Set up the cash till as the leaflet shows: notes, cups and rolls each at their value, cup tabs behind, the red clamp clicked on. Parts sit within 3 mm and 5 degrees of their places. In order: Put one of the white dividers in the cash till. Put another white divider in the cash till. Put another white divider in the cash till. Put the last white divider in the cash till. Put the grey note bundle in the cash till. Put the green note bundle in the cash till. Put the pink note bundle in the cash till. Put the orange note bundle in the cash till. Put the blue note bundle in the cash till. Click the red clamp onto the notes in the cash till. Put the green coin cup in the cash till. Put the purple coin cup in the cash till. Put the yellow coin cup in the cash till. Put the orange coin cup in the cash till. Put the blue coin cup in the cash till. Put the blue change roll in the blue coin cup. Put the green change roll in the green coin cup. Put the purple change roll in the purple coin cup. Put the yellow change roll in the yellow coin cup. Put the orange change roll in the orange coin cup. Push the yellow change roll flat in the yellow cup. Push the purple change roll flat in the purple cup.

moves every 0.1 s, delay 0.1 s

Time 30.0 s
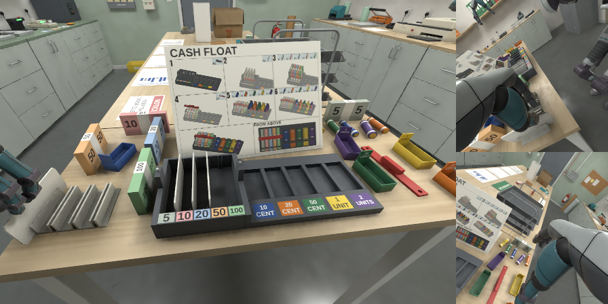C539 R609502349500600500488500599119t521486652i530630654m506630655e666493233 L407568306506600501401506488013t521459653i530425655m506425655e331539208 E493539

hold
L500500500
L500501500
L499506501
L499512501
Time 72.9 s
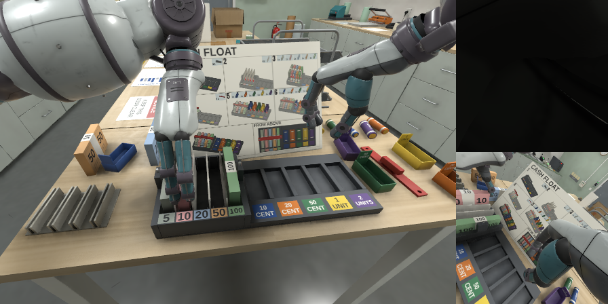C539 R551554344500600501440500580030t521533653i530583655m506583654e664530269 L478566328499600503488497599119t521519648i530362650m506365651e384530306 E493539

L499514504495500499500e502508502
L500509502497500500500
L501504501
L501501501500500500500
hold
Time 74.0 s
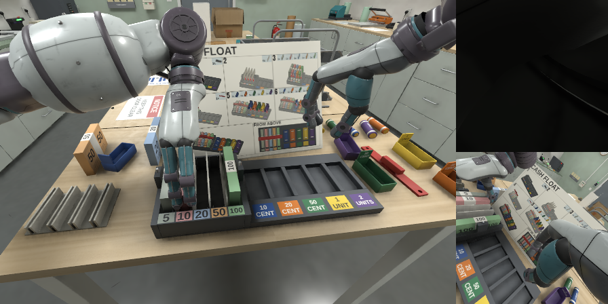C539 R551554344500600501440500580030t521533653i530583655m506583654e664530269 L478572330500600496488504599119t522520647i530360649m506364650e385534307 E493539

Lt499501499i500500499m500499499
L500498500t499503499i500497498m500497498
L499496500500499500500t499508496i500492494m500491494
L497492502500496500500t501508497
L493488503500491500500t499505497i500497497
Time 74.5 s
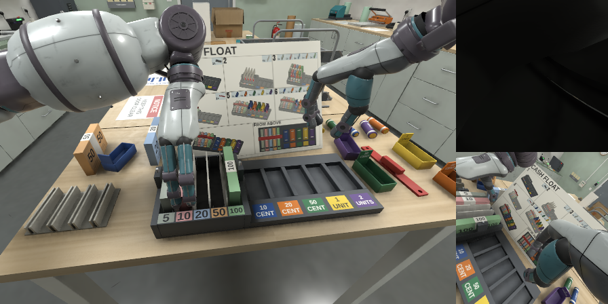C539 R551554344500600500440500580030t521533653i530583655m506583654e664530269 L478571330500600496487504599119t521527645i530356645m506357646e385534307 E493539

L486484506500482500500t500502498e481490486
L479482509500474500500m500499500e470489477
L474484511500467500500e466492472
L472490512500463500500e461497466
L471494513500461499500e460496461
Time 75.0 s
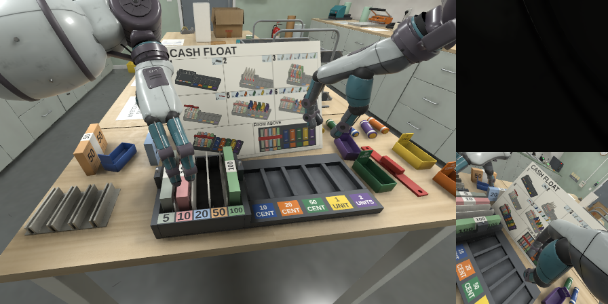C539 R551554344500600501440500580030t521533653i530583655m506583654e664530269 L468563334501600496445503584119t521530642i530354643m506354644e373530298 E493539

L470496514500461499500
L470496514501461500500
L470498513501461500500e467499458
L470497513501461499500e469496456
L470497513501461499500e472496456
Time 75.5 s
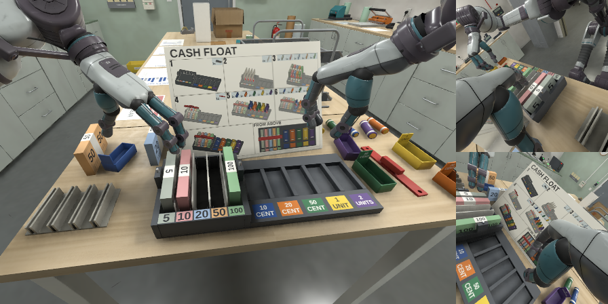C539 R552554344500600500440500580030t521533653i530583655m506583654e664530269 L452561342502600498403503526119t521530642i530354643m506354644e354528277 E493539

L470498513501461500500e475497457
L471499513501461500500e479496460
L471501513501460500500e482497462
L471503513501461500500e485497465
L471506513501461500500e488496469
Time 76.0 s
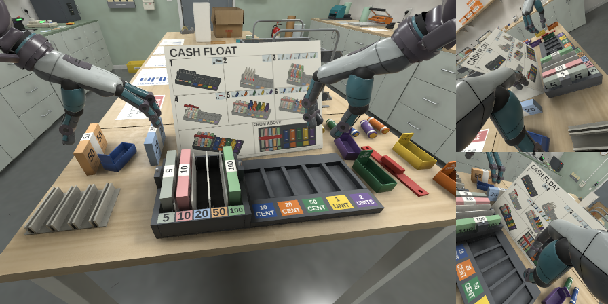C539 R552554344500600500440500580030t521533653i530583655m506583654e664530269 L437560349502600499411502454119t521530642i530354643m506354644e342526256 E493539

L471507513502461501500
L471508513502461501500
L472507513501461501500
L472508513501461501500
L472508514501461502500e500497500
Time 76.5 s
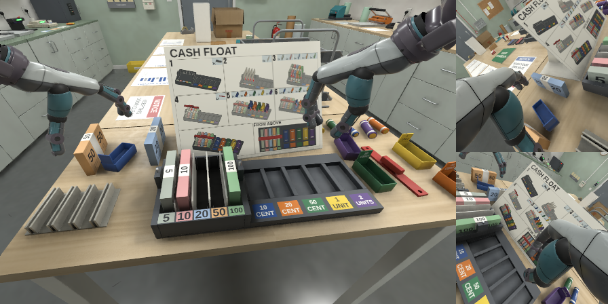C539 R552554344500600501440500580030t521533653i530583655m506583654e664530269 L421564356502600501465502406119t521530642i530354643m506354644e337525244 E493539

L474509513501464502500e503494506
L477508511501469502500
L483508508500477502500
L489506506500484502500
L495504503
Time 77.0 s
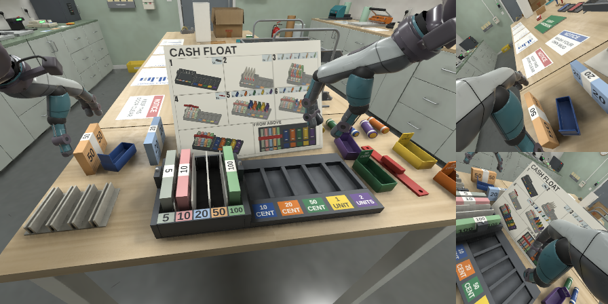C539 R552554344500600501440500580030t521533653i530583655m506583654e664530269 L409568362500600502520502402119t521530642i530354643m506354644e338524246 E493539

hold
L500501500500500501500
L500500500
L500501500
L501506501
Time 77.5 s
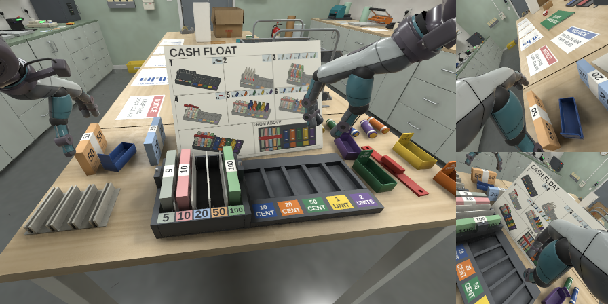C539 R551554344500600501440500580030t521533653i530583655m506583654e664530269 L408569362499600502524502403119t521530642i530354643m506354644e339524248 E493539

L501511501
L501514501
L501513500
L501508500
hold
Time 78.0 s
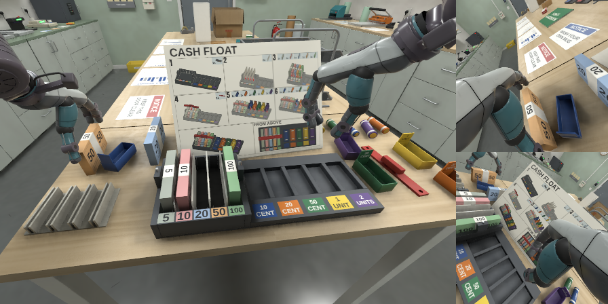C539 R552554344500600500440500580030t521533653i530583655m506583654e664530269 L409574362499600502524502403119t521530642i530354643m506354644e339526248 E493539

hold
Lt500499501i499502501m500502501
Lt500495504i499506504m500505504
Lt500492506i500509506m500508506
Lt501490506
Lt501499500i500501500m500500499
Lt500497500i500502500m500499498
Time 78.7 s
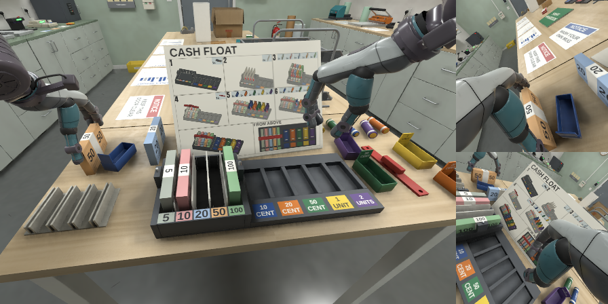C539 R552554344500600501440500580030t521533653i530583655m506583654e664530269 L409574362499600502524502403119t521523647i530361648m506361650e339526248 E493539

Lt500493501i499506501m500501499
Lt500492502
L500499500t500492503i500507503m500504502
L500494500t500492502
L501487499i500507503m500503501e501494500
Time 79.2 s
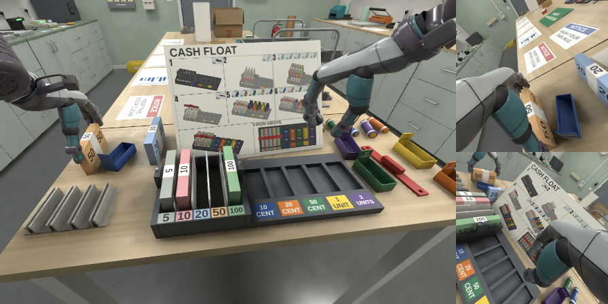C539 R552554344500600500440500580030t521533653i530583655m506583654e664530269 L409574362499600502524502403119t521520647i530363648m506362649e339526248 E493539

L504475498t501491503i500508503m500503501e502488501
L509463496501500501500i499510503e503485503
L518455493t500492502e505482507
L529454489501501500500i499509503e508481512
L542462484501502501500e511479517
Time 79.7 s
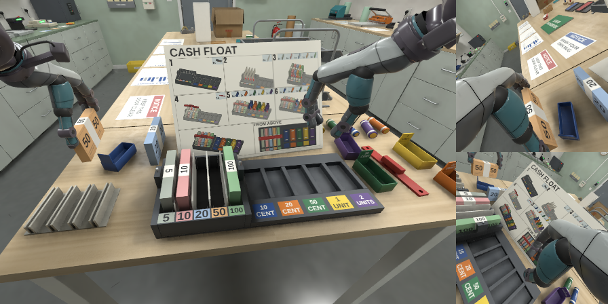C539 R552554344500600500440500580030t521533653i530583655m506583654e664530269 L413560361498600503524504403119t522519648i530363648m506363650e340520250 E493539

L551472480501502501500e515477522
L558478478501502501500e517478526
L560480477501502501500e520477529
L561484476501502501500e525475532
L561486476502502501500t498493502m500504501e528474533
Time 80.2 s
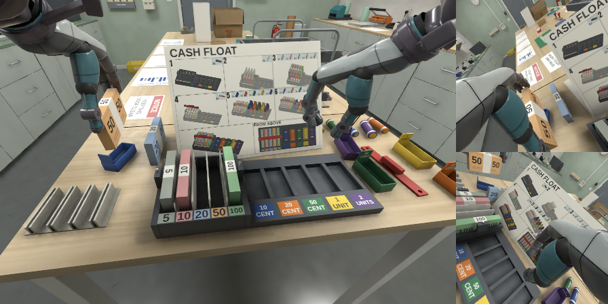C539 R551554344500600500440500580030t521533653i530583655m506583654e664530269 L440544350497600506520507402119t522518648i530362648m506363650e348509261 E493539

L562493476502503501500e532476535
L562500476501503501500e536477537
L561507477501502501500e540480539
L560512477501502500500e544482539
L554518479501502500500e543487536
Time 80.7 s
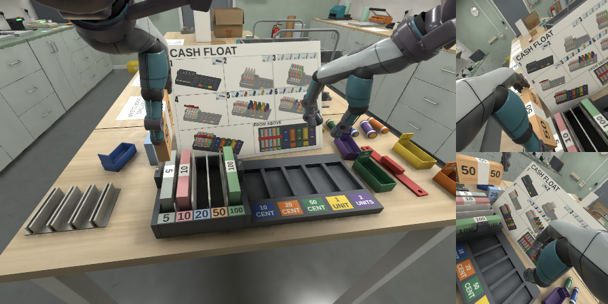C539 R551554344500600500440500580030t521533653i530583655m506583654e664530269 L473542338495599511516511402119t521519648i530362648m506363650e366496281 E493539

L545518482501502500500e540491531
L530516487e529497522
L517511493500501500500e517499513
L506507497
L501502499
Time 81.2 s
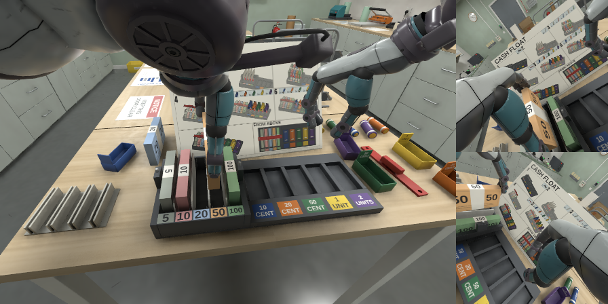C539 R551554344500600500440500580030t521533653i530583655m506583654e664530269 L493551330495599512514513402119t521519648i530362648m506363650e384492295 E493539

hold
hold
L501509501500501499500
L501519502
L501524502500501499500
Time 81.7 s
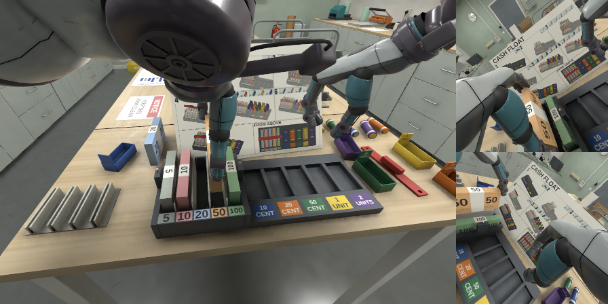C539 R551554344500600501440500580030t521533653i530583655m506583654e664530269 L494553330495599512513513402119t521519648i530362648m506363650e385493296 E493539

L501522500e501510505
L500515498
L500508496
L500508498498500500500
L500512502496500500500
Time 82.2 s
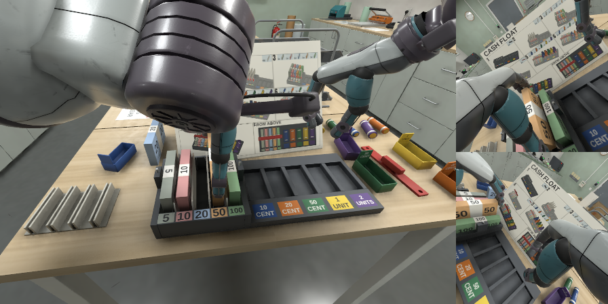C539 R551554344500600501440500580030t521533653i530583655m506583654e664530269 L495562329496599512512513402119t521519648i530362648m506363650e385498298 E493539

L499516505494500499500
L499518505494500499500
L499514504495500499500
L500509503497500500500e498503501
L500504502
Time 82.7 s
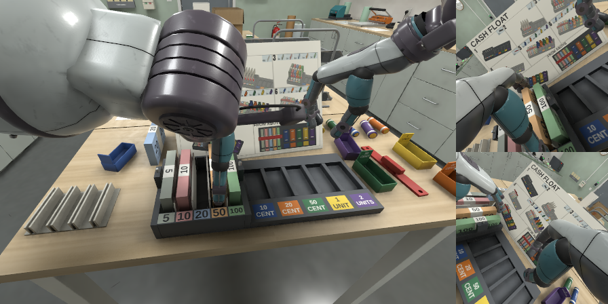C539 R552554344500600500440500580030t521533653i530583655m506583654e664530269 L494570331497600503512504401119t521519648i530362648m506363650e384504300 E493539

L500500500500500500500t500492502i500510504m500503501
L500500500
hold
hold
L500499500
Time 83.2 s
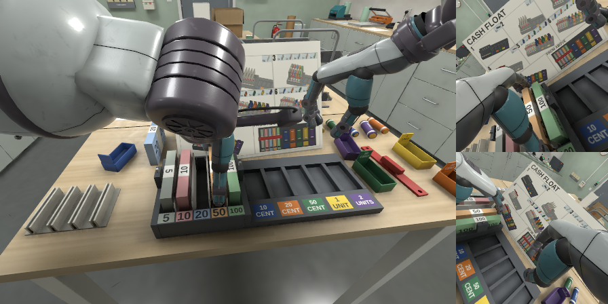C539 R551554344500600500440500580030t521533653i530583655m506583654e664530269 L494572331497600502512503401119t521519648i530362649m506363650e384504300 E493539

L500495500
L500489500
L500482500
L500475500
L500470500e499482492
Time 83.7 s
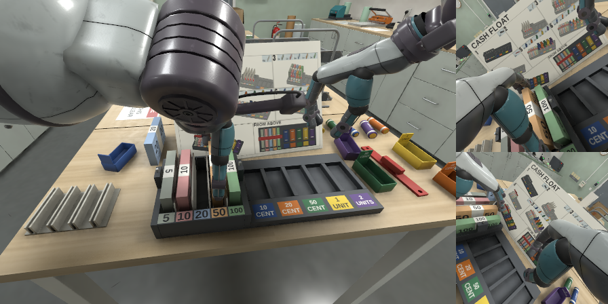C539 R551554344500600500440500580030t521533653i530583655m506583654e664530269 L494566331497600502512503401119t521519648i530362649m506363650e384502299 E493539

L500469500
L500473499
L500479500
L500486500
L501494500
